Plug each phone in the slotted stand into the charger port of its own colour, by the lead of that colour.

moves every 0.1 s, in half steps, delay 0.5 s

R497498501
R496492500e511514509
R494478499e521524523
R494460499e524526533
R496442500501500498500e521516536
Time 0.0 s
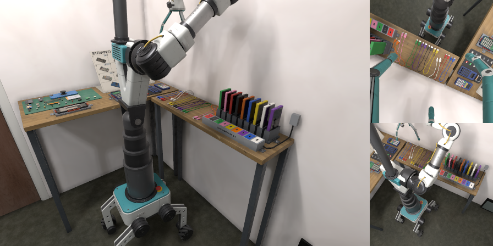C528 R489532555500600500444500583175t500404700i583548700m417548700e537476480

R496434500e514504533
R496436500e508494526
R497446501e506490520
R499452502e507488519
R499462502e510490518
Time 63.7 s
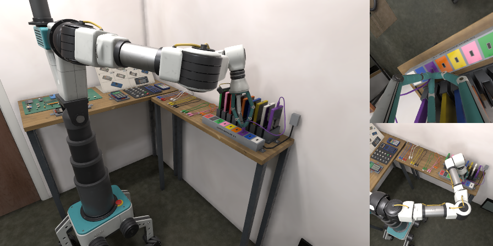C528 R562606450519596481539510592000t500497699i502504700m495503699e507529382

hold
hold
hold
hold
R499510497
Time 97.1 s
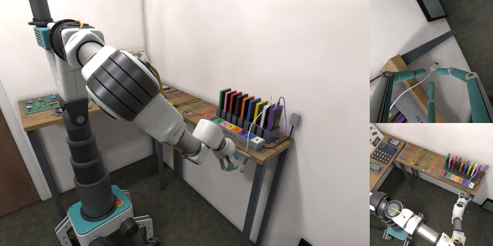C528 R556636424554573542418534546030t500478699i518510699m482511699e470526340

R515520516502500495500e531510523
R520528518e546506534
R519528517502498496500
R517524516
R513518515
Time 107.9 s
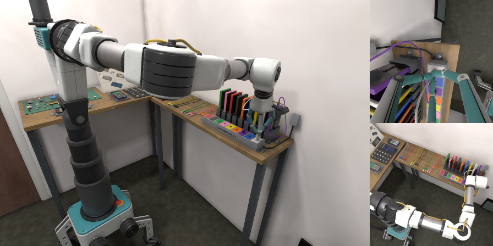C528 R575606434519593532404524485000t500498698i507500700m496505700e489523355

hold
hold
R496510498497500501500
R497502501
R497496501
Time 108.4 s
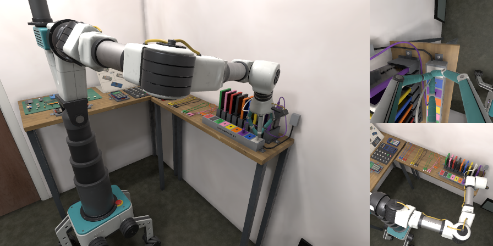C528 R575607434519593532404525486000t500498699i507500699m495505699e489523355

R497492501
R497490501
hold
Rt500514494i478491490m520486490
Rt500516493i476489489m523484488
Rt500518492i473488487m525483487
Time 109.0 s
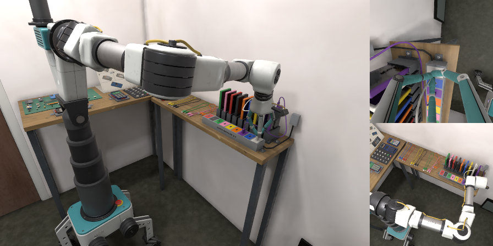C528 R575607434518593532404524486000t500498699i507500700m496505700e489523355

Rt500520491i471486485m528481485
hold
hold
Rt500517492i474488487m524483487
Rt500504497i487496494m511491494
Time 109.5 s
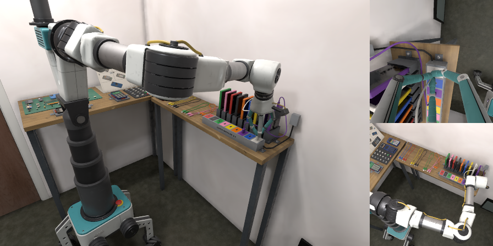C528 R575607434518593531404524485000t500498699i507500700m496506700e489523355

Rt500490500i502505498m496499498
Rt500486501i508508500m490503500
Rt500485502m488503500
Rt500493501m490502500
Rm497501500
Rt500501500m501500500
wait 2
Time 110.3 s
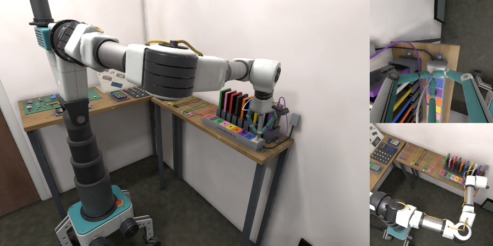C528 R575606434519593531404524486018t500484699i513507699m487508700e489523355

hold
R491468491
R482438481500502500500
R471414478497508503500
R455412482494520508500
R443424496489538515500
R430440508484556521500
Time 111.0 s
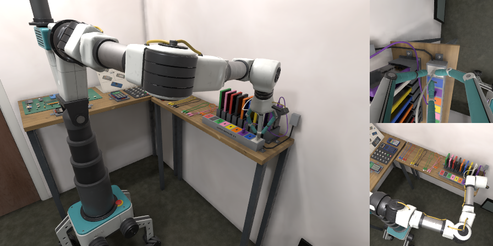C528 R575606434519593531404524485021t500483700i514508700m485508699e489523355

R424452518481568527500
R421458523478574529500
R423464529477574531500e542528543
R424468536478576529500e547528552
R417474557480578524500
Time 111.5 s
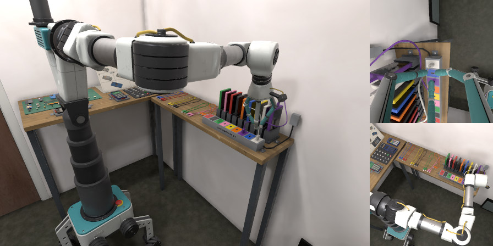C528 R567591431518595525402519498021t500483700i514508700m485508699e485518351

R408484581484578517500
R404494610487580509500
R404504630489580504500
R404510643488580501500
R404514648489580499500e557534625
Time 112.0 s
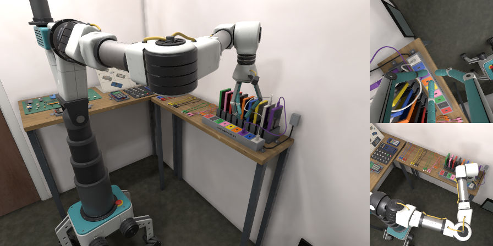C528 R551584435505600505412502547021t500483700i515508700m485508699e493523360

R405514650489580499500e553510625
R406514648491580500500e547484629
R407512647491580500500e541470633
R407514647491580500500e532468638
R408514645489580499500e522478644
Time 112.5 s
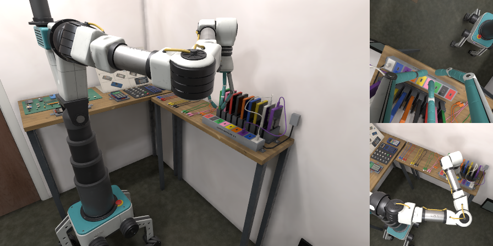C528 R532584459499600494451505587021t500483700i515508700m485508699e505532381

R407514647490580498500e512488648
R407514647492580499500e503480644
R407514647492580499500e493484642
R410516646492580499500e483492639
R413522643491578500500e474506635
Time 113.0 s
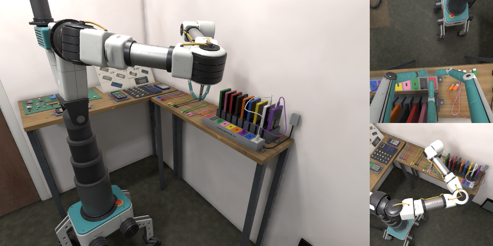C528 R512588489494599488505512599021t500483700i515508700m485508699e514528410

R430534631490564502500
R450546615491546505500
R470562600492526507500
R484572589494512508500
R494574576494504508500
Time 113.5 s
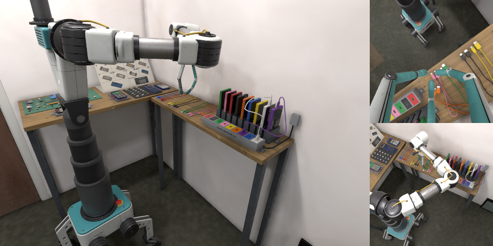C528 R494591520487598486558519579021t500483700i515508700m485508699e512525442

R497568565494500508500
R498546543
hold
hold
R498500499
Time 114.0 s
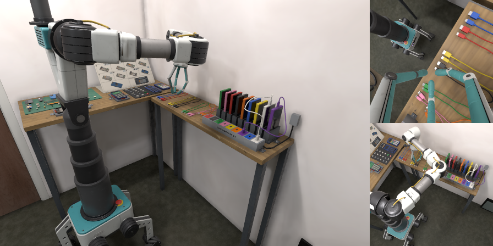C528 R485603543479596483575527560021t500483700i515508700m485508699e503532465

hold
hold
R493514506t500505500i495497500m504498500
R490530508
R485542513t500505500m504498500
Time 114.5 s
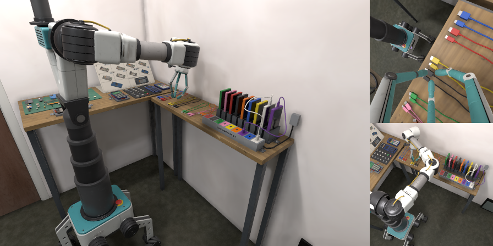C528 R485610550476595481574531559021t500483700i515508700m485508699e499535471

R485544513t500503499i496498499m504498499
R489536510t500510496i488493495m512493495
R494530504t500501500i500499500m501499500
R497520501t500497501i503502501
R496514498
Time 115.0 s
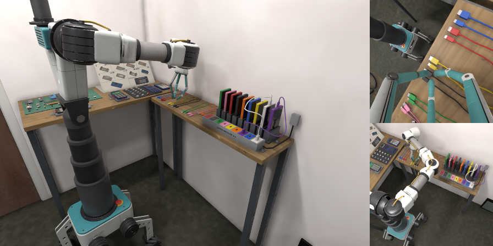C528 R484614550476595481574531559012t500488700i510506700m489507699e498537473

Re498498504
R493504497500502500500
R485502493500504500500t500500501
R477502487500506500500
R469502481i501500501m499501501
